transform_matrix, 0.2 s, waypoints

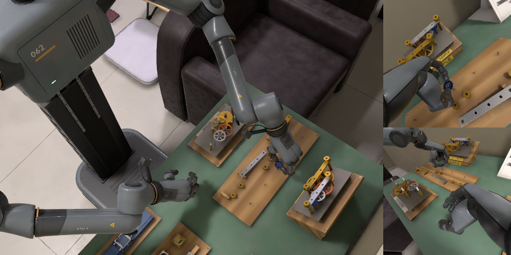R 439 20 63, -39 55 -74, 90 41 -16, 30, tips 17 23 123, 26 70 125, 6 70 125, -15 71 121. L 643 245 38, -1 -7 -100, -99 11 0, 8, tips 18 -28 107, 25 -62 108, 6 -44 70, -13 -40 62. Base. Camera 793 -230 1158, -35 32 -88, 75 66 -7
right matrix: -0.215 0.895 -0.390 0.439 0.724 0.414 0.551 0.020 0.655 -0.164 -0.737 0.063; gripper: 0.030; thumb: 0.017 0.023 0.123; index: 0.026 0.070 0.125; middle: 0.006 0.070 0.125; ring: -0.015 0.071 0.121
left matrix: -0.108 -0.994 -0.012 0.643 -0.992 0.108 -0.066 0.245 0.067 0.005 -0.998 0.038; gripper: 0.008; thumb: 0.018 -0.028 0.107; index: 0.025 -0.062 0.108; middle: 0.006 -0.044 0.070; ring: -0.013 -0.040 0.062
base: 0.000 0.000 0.000

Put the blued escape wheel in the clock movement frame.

right matrix: -0.216 0.895 -0.390 0.440 0.723 0.415 0.552 0.020 0.656 -0.163 -0.737 0.063; index: 0.026 0.069 0.125; ring: -0.015 0.070 0.121
left matrix: -0.108 -0.994 -0.013 0.644 -0.992 0.108 -0.066 0.245 0.067 0.005 -0.998 0.037; gripper: 0.000; thumb: 0.018 -0.031 0.107; index: 0.025 -0.058 0.107; middle: 0.006 -0.044 0.067; ring: -0.013 -0.040 0.059
